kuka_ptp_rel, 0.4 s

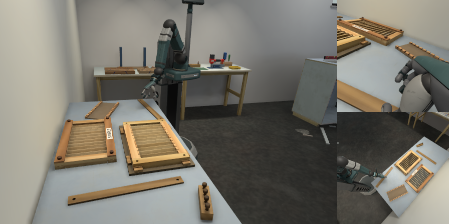R joints 67 34 131 -31 44, 289 -458 83, 49 -10 -87, -19 -98 0, 30, tips 16 16 108, 16 79 108, 6 43 74. Torso joints 681. Base. Camera 1609 -1306 617, -73 57 -37, 60 80 5

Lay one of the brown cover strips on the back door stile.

PTP_REL {A1 0.26, A2 9.63, A3 -2.84, A4 -6.68, A5 -0.36}
GRIP(30.2)
